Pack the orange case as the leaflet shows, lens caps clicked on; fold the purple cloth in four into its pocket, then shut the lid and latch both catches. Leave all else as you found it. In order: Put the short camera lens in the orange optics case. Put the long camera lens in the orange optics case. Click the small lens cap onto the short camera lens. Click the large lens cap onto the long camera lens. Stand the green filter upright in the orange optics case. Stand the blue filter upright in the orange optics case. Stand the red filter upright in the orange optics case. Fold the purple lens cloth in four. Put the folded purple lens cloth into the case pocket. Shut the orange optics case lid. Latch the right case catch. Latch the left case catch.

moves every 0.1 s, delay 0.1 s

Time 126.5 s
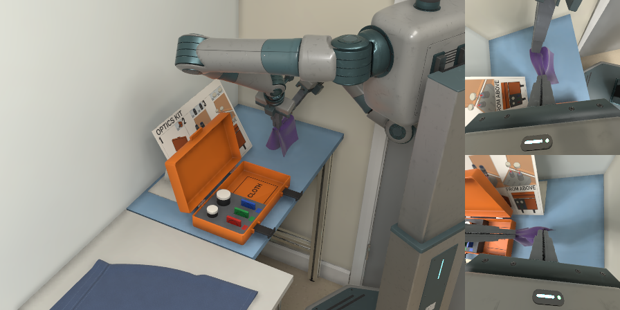C535 R548792728446584501549530582002e645777683 L539792708511588546585516450002e475689636

R459486452497500508500e496499500 L462485453502499504500e483498425
R458493450497500507500e495498500 L460493450502499503500
R458497450497500506500e493498500 L460497451502499503500e492505416
R458498450498501506500e493496507 L459499450502499503500e497501417
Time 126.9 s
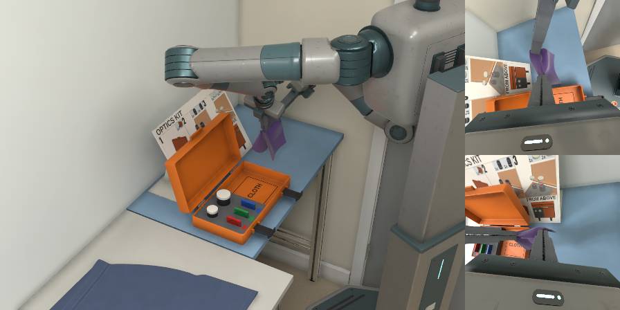C535 R536787714439580499546536581002e643777683 L527787694507587548585520452002e469687614

R458499451498501506500e492495513 L460500451e501499419
R460500453498501506500e489494512 L460500451501499503500e506498420
R462500456498500505500e486493513 L461500453e509495425
R467501462e484492514 L465501460
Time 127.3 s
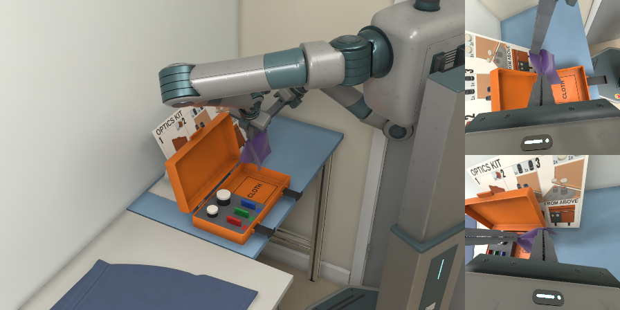C535 R522787699435576499545540580002e641775685 L514787679504587550585523453002e469687589

R471502469e483490516 L470502467
R476508476e486491518 L475507474e510499462
R480515482e489492517 L479512479500500501500
R486524488e495495511 L484521485
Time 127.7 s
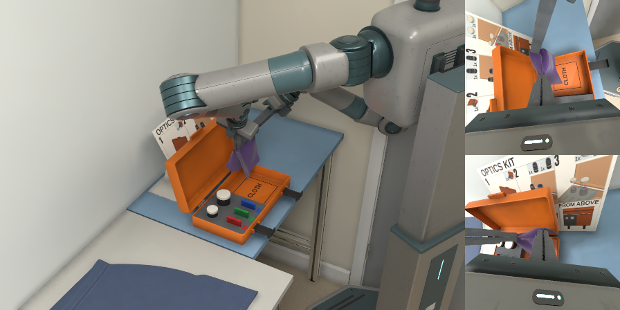C535 R513789689434575498545541579002e636773689 L505789669504586550585524453002e472685571

R492531492e501499503 L489528490
R499535493e507503496 L496534493500500500500
R506537492501500500500e512506492 L502537493
R514536489502500500500 L511537490499500498500
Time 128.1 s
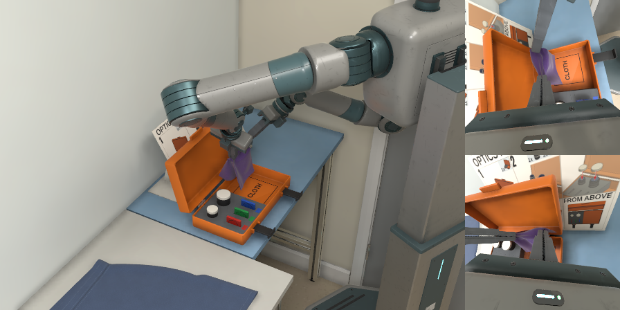C535 R510798686434575498544542579002e636772691 L501798666503586550585524453002e473688568

R521534486503500499500 L519535486498500497500
R526533484503500499500e524513477 L526534483498500496500
R528532483503500498500 L529533482498500496500
R529531483503500498500 L530532482498500496500
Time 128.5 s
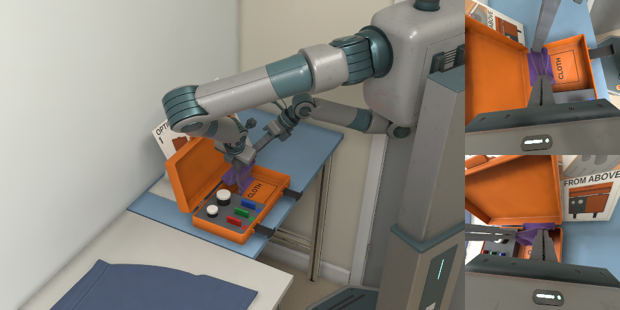C535 R515809682434575500545539580002e642775687 L506809662506587549585520452002e473693571

R528530483504500498500 L529531483498500496500
R528528483504500498500 L528529483497500496500
R527526483 L528527483497500497500
R527524484503500498500 L528525483497500497500
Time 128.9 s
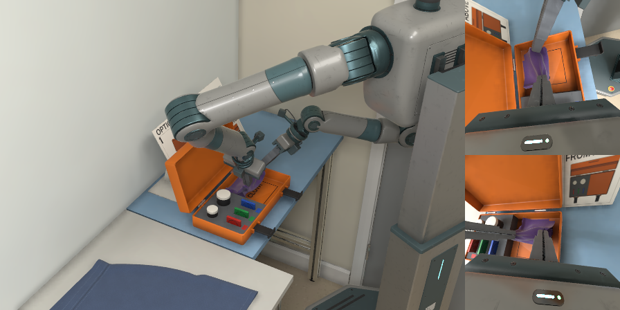C535 R524819677436577503545535582002e650779681 L514819657510588547586516452002e475701573

R527524484503500498500 L528524483498500497500
R526523483503500498500 L527523483498500496500
R525521484503500499500 L526521483498500496500
R521516487503500499500 L521516487
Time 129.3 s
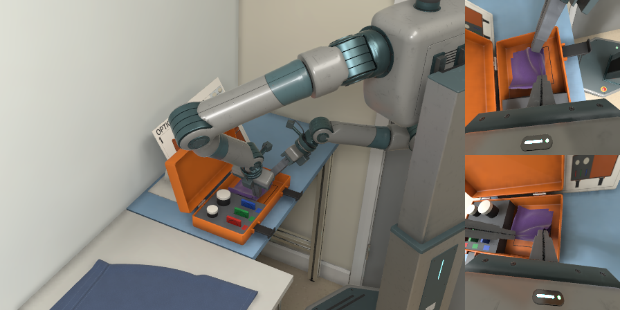C535 R531826672437578505546532583002e657781676 L523826651514589544587511452002e476707573

R516509492502500500514 L515509491499500498514
R509504495 L509504495
hold
hold
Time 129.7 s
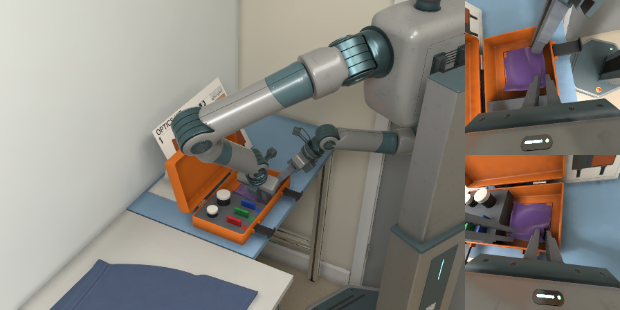C535 R536830669438578507546530584016e663782673 L527830649516589544587509452016e478711573

R502499499
hold
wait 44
R502497499 L501497500
R502488499 L502488499
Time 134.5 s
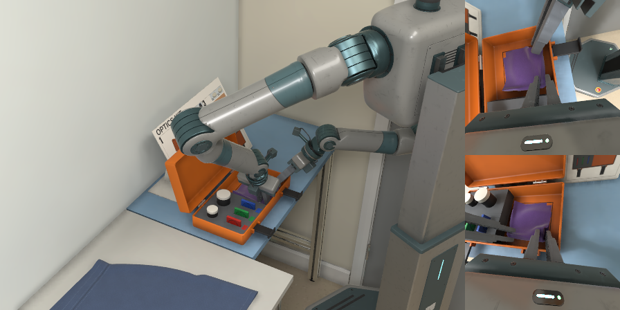C535 R536830669438578506546530584016e663782672 L527830649516589543587508451016e478711573

R502477499e496500503 L502476499
R502467499500501500500e495499503 L503467499
R502465499e494499503 L503465499
R502473500e495499501 L502473500
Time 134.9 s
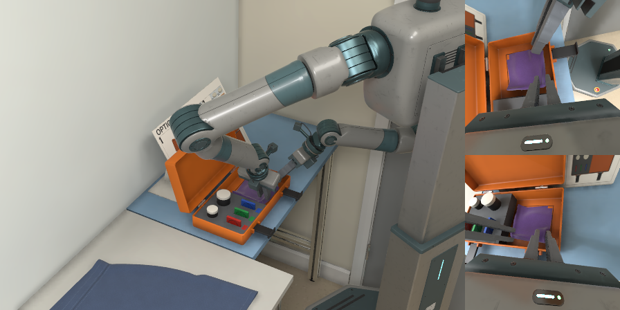C535 R537823669438578507546530583016e663782673 L528823648516589543587508451016e477708571

R502484500500500500500 L502484499
hold
R501497500
hold
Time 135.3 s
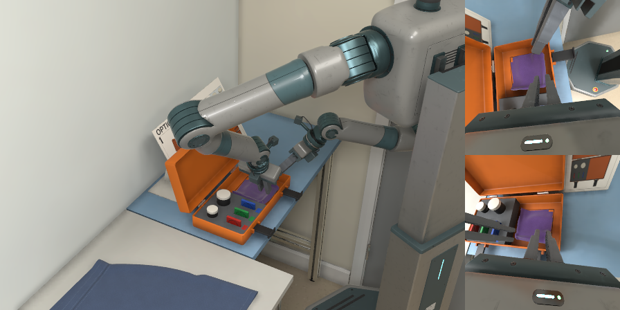C535 R537818669438578507547530583016e662782673 L528818648516589543587508451016e476704569

L501499500
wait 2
R501496500 L501497500
R501491500500500500534 L501491500500500501534
R501472500 L501473500
R501457499 L501456500e497472486
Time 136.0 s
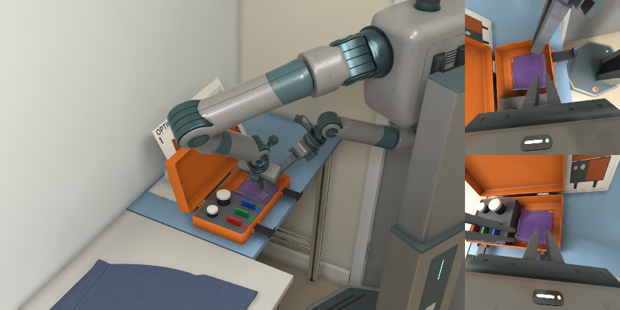C535 R537817669438578507547530583034e662782673 L528817648516589543587508452016e476703569

R501459499 L502459499
R502473499 L502473499
R502489500
L502496500
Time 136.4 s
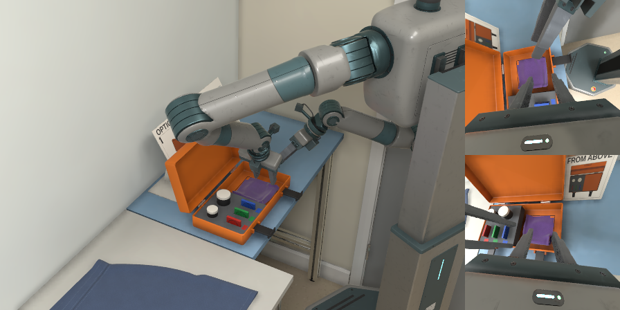C535 R537806669438578507547530583050e659781673 L528806648515589543587509452050e476696565

hold
hold
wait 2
B499500503
B495502512
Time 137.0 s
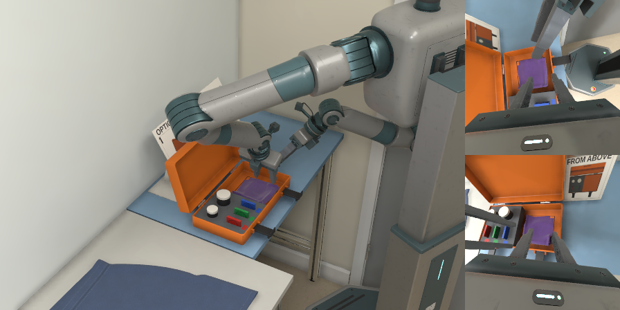C535 R537806669438578507547530583050e658781673 L528806648515589543587509451050e476696565

B490504524
B484506537
B479508550
B474509560
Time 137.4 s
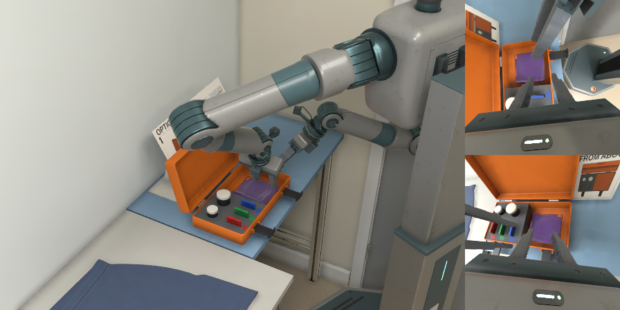C535 R535806659438578503541530586050e656781671 L527806638512589544590509457050e480696552

B471510569
B468511575
B466511579
B465511581
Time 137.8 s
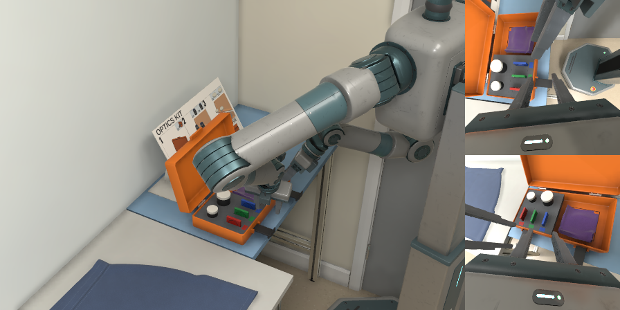C535 R532806627438578491524530592050e649781662 L529806605504589546596509475050e499696512

B466511581
B467511578
B469510572
L501499502500500500500 B473509564
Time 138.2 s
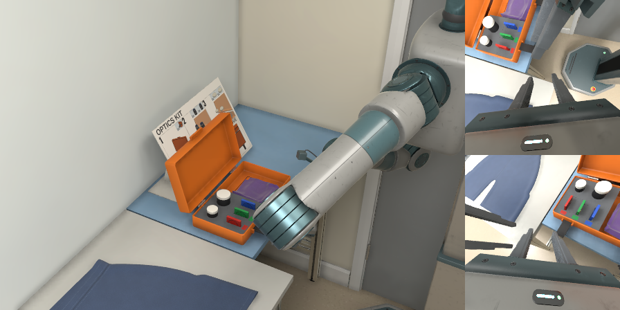C535 R538806590442578478503530595050e644781650 L540806567493589546600509497050e532696470

L501499502 B477508555
B482507544
B487505532
B493503518
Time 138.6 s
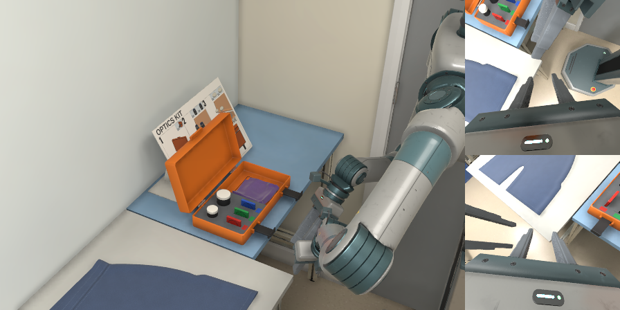C535 R547806565446578468487530595050e641781641 L552806543486589544599509513050e560696445

hold
hold
hold
hold
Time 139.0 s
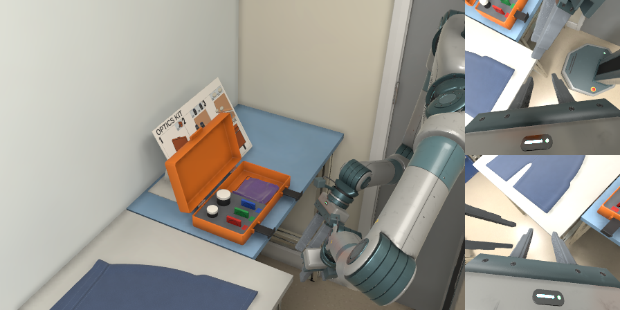C535 R549806560447578467484530594050e641781639 L555806538485589544598509517050e566696441

hold
hold
hold
hold
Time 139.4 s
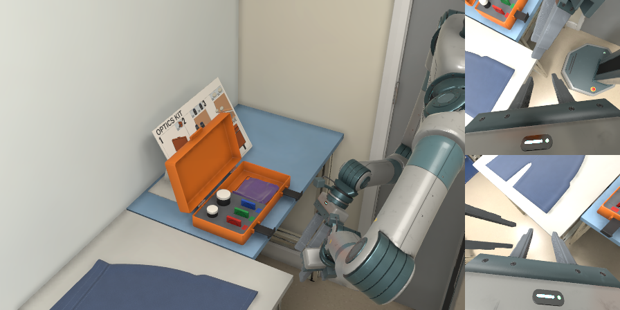C535 R549806560447578467484530594050e641781639 L555806538485589544598509517050e566696441

hold
R488492520502503500504
R474485538503506499508
R462478555504509499500
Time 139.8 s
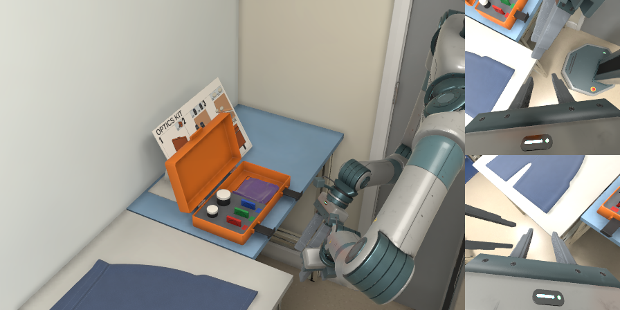C535 R548805561447578467485529594054e641781640 L555806538485589543598509516050e566696441

R457476562505511499504
R456475564505511498500
R457475564506511498504e461490517
R457474564506511498500e460488518 L502499500
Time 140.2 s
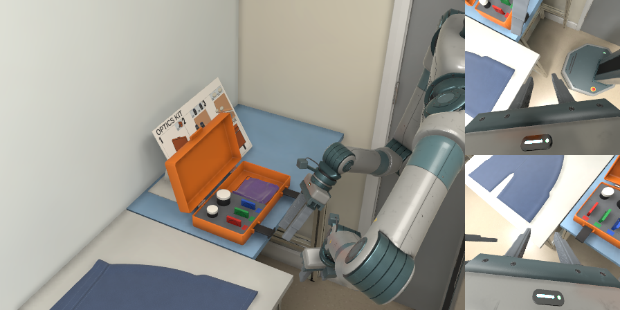C535 R536799578446580476495525597062e632780644 L555806539485589544598509517050e566696441

R457475564506511498505e459486519
R457474564505511498500
R457475565505511498504
R457475564505511498500
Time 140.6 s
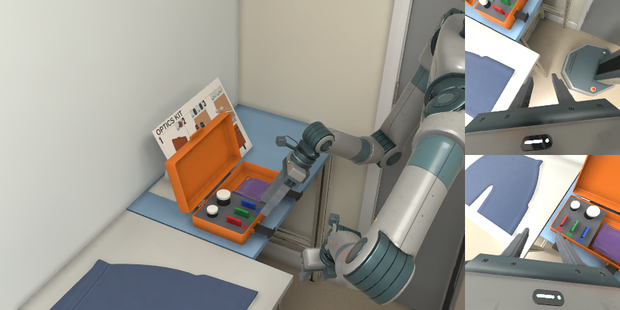C535 R522792597445583487507519598071e620776650 L555806538485589544598509517050e566696441

R457474564505512498504
R457474564505512497500
R458474564505512497504
R458474564505511497500
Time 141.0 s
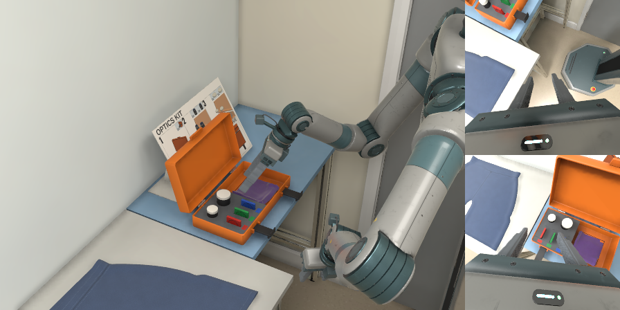C535 R508784617447585498519514597079e608770655 L555806538485589543598509517050e566696441

R458474564505511497504
R458474564504511497500e458467520
R458474564504512497504e459464520
R459474564504512497500
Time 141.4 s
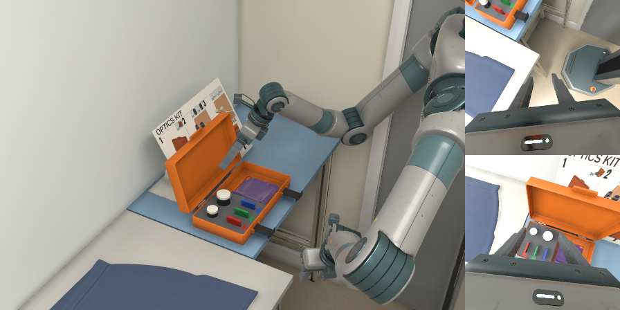C535 R494777636450586508531509595087e595761660 L555806538485589544598509517050e566696441

R459474564504512497505
R459474564504511496500
R461475561504511496500
R472481545
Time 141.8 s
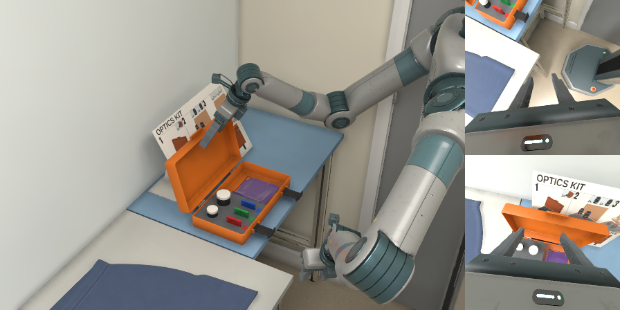C535 R481769656456588518542503590096e583749666 L555806538485589543598509517050e566696441

R485488526502505499500
hold
hold
hold
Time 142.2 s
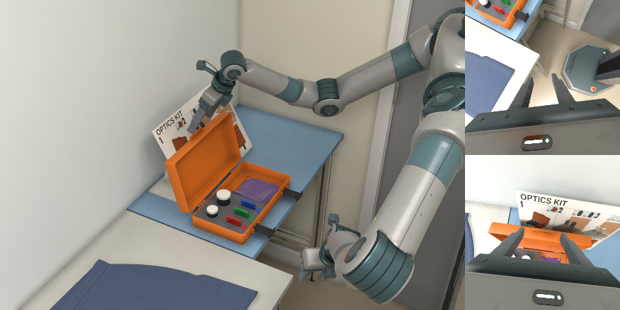C535 R474765667460589523549500587096e577741669 L555806538485589543598509516050e566696441

hold
R494514505
R488527509
R486534510
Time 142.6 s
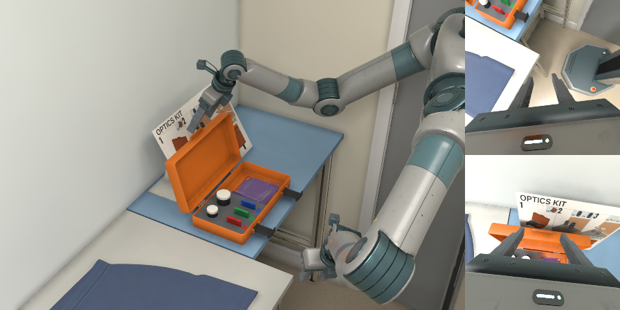C535 R473765667459588523549500587096e576741668 L555806538485589544598509517050e566696441

R487530509
R492519506
R497510503
hold
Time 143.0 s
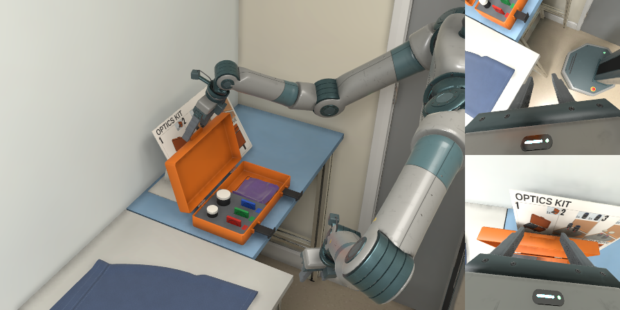C535 R469775670460589523549499587096e576741668 L555806538485589543598509516050e566696441

R502500501500500501460
R502499501500500501460
R501499501500500500460
R501499500500500500490
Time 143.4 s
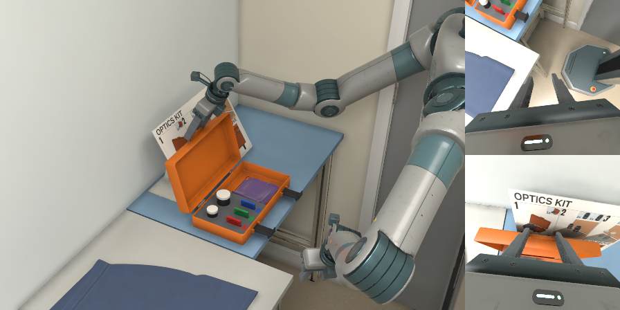C535 R468776670459588523549500587069e577742668 L555806538485589544598509516050e566696441

R503498499500500501490
R516493492501500503490
R530489484503500505500
R542487477503500506500
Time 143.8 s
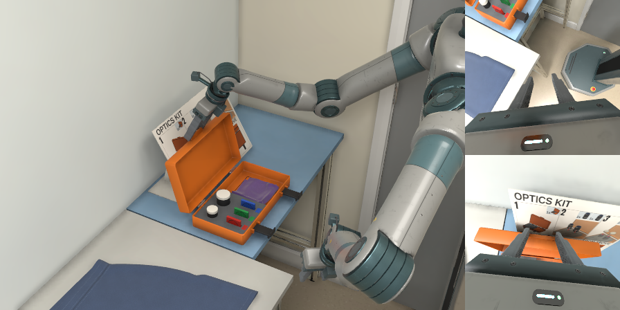C535 R469776670458588524549500587070e577743668 L555806538485589544598509516050e566696441

R549488473503499506500e533533501
R551493472503499506500e534532500
R552497472504499506500
R551502472504500506500
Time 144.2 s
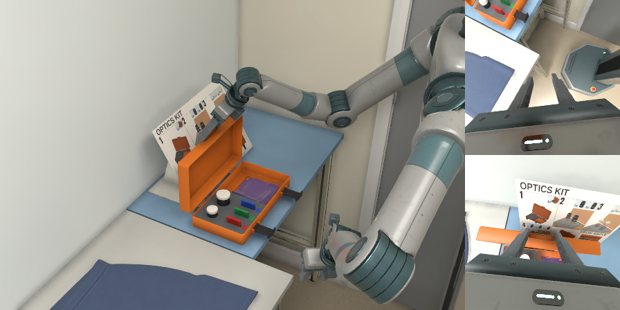C535 R482772663451583527549500587070e588753668 L555806538485589544598509516050e566696441

R551507472504500506500
R550512472504500506500
R550517473504500506500
R548521474504500506500e545527494
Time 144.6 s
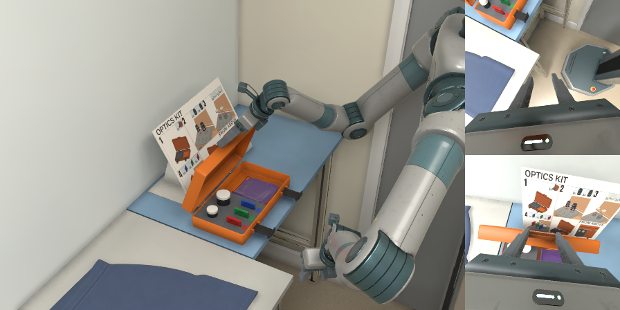C535 R497773654444577531549500587070e600763667 L555806538485589544598509516050e566696441

R546526475504500507500e546525495
R544530476504500507500e547523495
R542534477504500507500e549521495
R539538479504499507500
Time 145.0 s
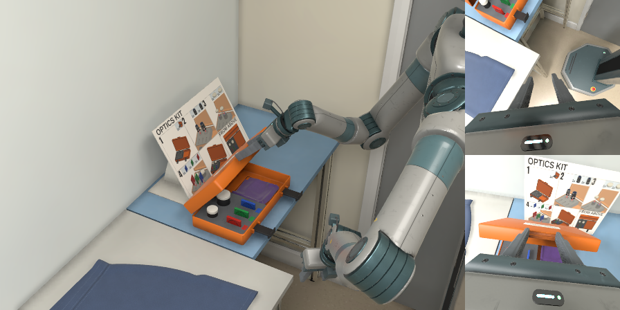C535 R511780647439571535549500587070e615772665 L555806538485589544598509516050e566696441

R536541480504500507500
R532543482504500507500
R528544485504500507500
R523542487504500506500e534508498
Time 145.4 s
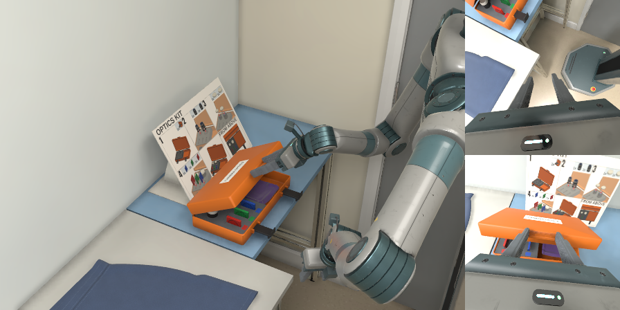C535 R522792640433564537549500587070e631777664 L555806538485589544598509516050e566696441

R519539490503500505500
R515535492503499504500
R513533494503499504500
R512534494502499502500
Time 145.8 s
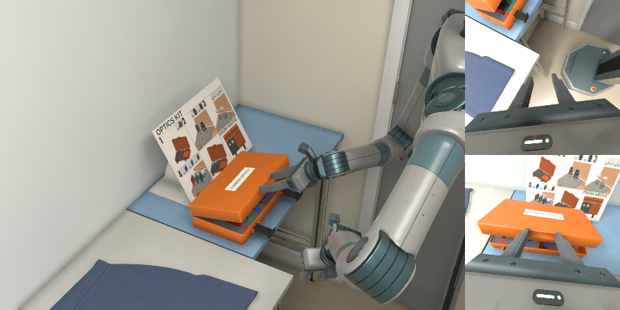C535 R528804637428556540549500587070e641780663 L555806538485589543598509516050e566696441

R510533495501500500522
R507524497
R504514499500499499500
hold
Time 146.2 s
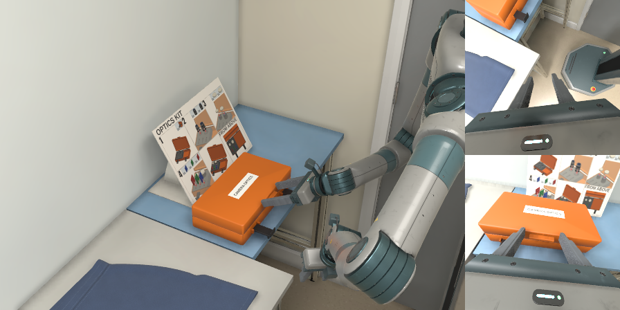C535 R531814635426553542549500587092e646781662 L555806538485589543598509517050e566696441

hold
hold
hold
hold
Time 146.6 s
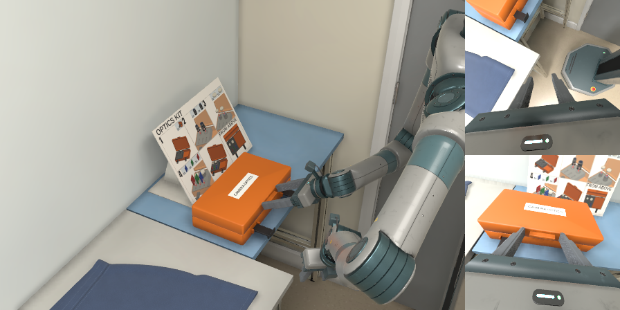C535 R532815635426553541548499588092e647781662 L555806538485589544598509517050e566696441

R519495494499501500496e510501499
R537492489498501499464e523502499
R555496496497500496500e537501508
R563504511495500492465e545498520
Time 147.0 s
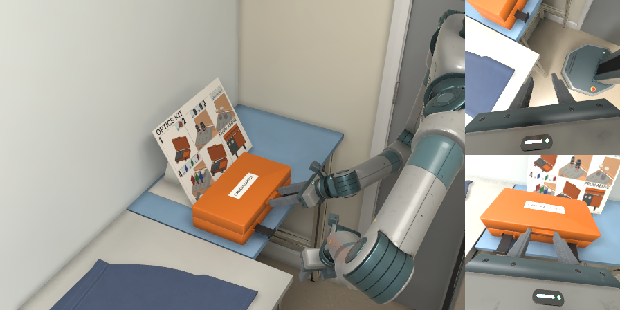C535 R537814633427554541549500587056e649781662 L554806538485589544598509516050e566696441

R564514526494500489500e546493532
R560520534493500488474e544490537
R552527534494500489500e538488536
R542531531495500490500
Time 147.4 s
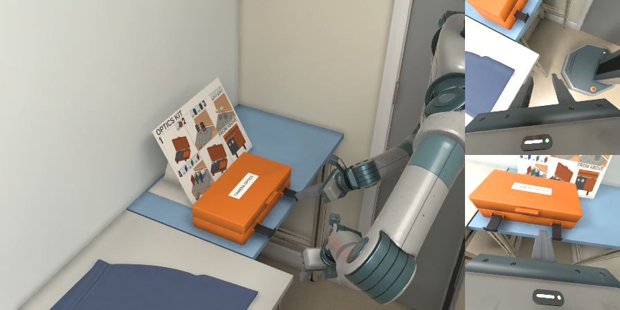C535 R556818640433564537548500588000e663780670 L555806538485589544598509517050e566696441

R525535524
R509535517498500496500
R496527512
R489516510
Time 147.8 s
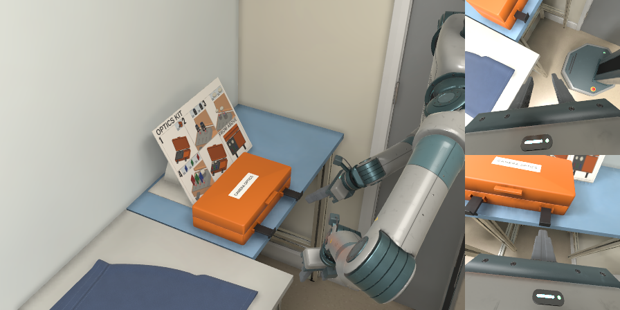C535 R564829647438570535548500588000e671777678 L555806538485589544598509516050e566696441

R487507509
R487501508
R491491506e489499505
R494482505e491499506
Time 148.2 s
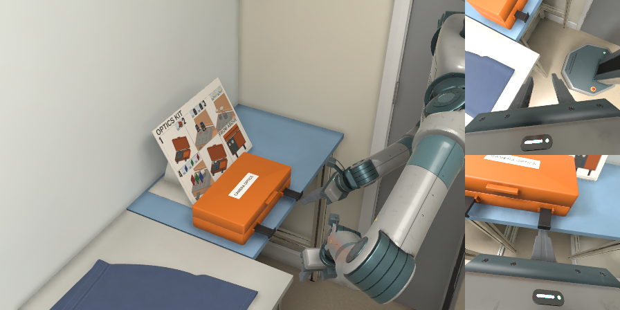C535 R560832650438570534548500588000e669777678 L555806538485589543598509517050e566696441

R495473505e491498507
R492471505e490499506
R489471507e487499506
R485473509e485499506
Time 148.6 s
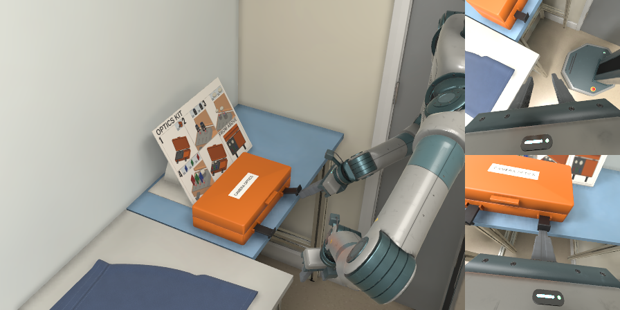C535 R558824651438571534548500588000e666776680 L555806538485589544598509516050e566696441

R482476511e483499506
R481479511e482498506
R482485511
R483490511
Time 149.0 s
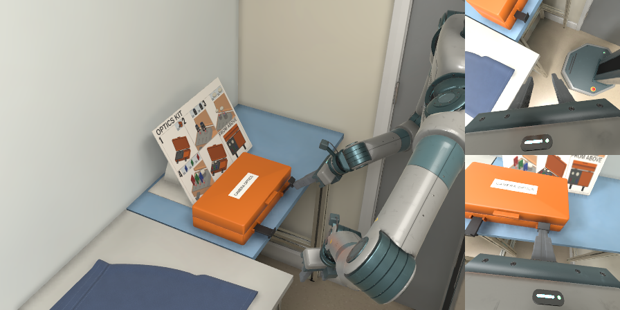C535 R553817653438571534548500588000e662776682 L555806538485589544598509516050e566696441

R485494509
R487497508
R491499506
hold
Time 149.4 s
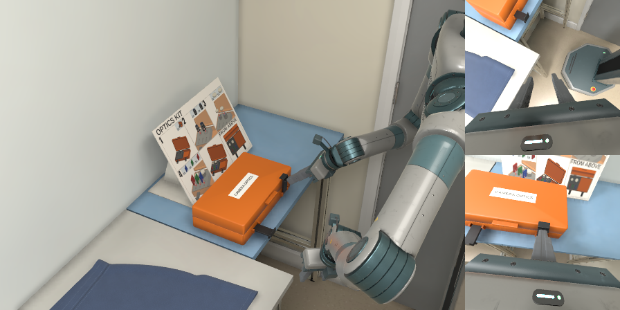C535 R548815656438571534548500588000e658775684 L555806538485589544598509517050e566696441

hold
hold
hold
R516495492
R530491480e519504490
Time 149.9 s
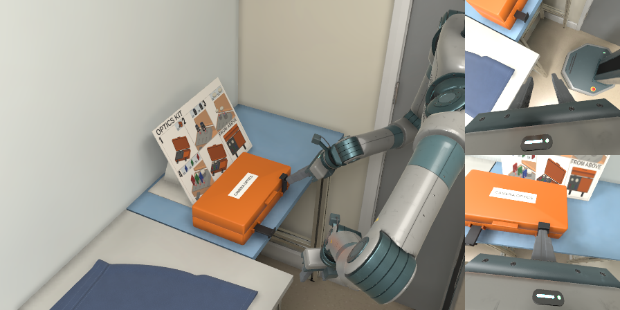C535 R548815656438571534548500588000e657775684 L555806538485589544598509517050e566696441

R531493461e515509474
R519497446e502513459
R500504435e485516446
R486509431e474515439
